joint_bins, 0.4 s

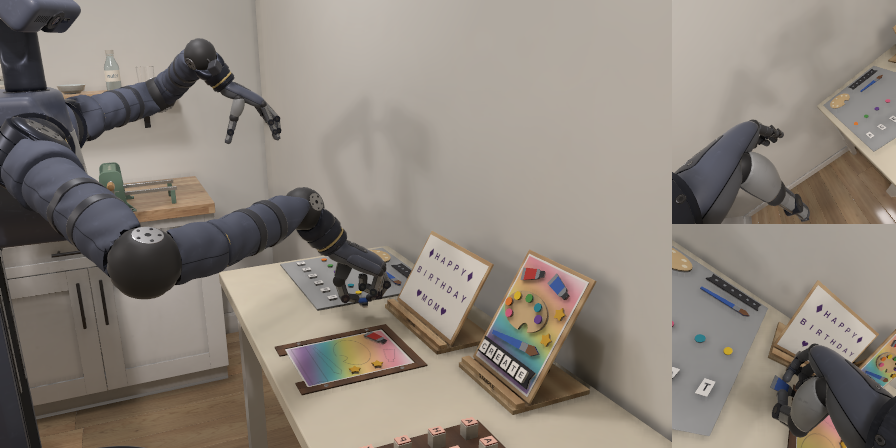R joints 53 57 -59 99 43 -66 50, 597 -320 30, 0 0 -100, 99 -13 0, 5, tips 18 32 107, 18 60 108, 7 45 62, -10 43 56, -22 42 51. L joints 98 49 -71 120 72 -96 67, 498 168 280, 0 0 -100, -100 0 0, 96, tips 15 12 123, 21 -106 124, 4 -106 125, -13 -107 122, -28 -104 102. Torso joints 634. Camera 254 -1282 495, 28 91 -29, 95 -30 -4

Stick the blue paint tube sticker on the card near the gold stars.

117 154 137 108 145 152 113 1 128 128 128 128 128 128 128 128 128 128 128 128 128 128 128 128 128 128 128 128 128 128 255 128 128 128 128 128 128 128 128 128 128 128 128 128 128 128 129
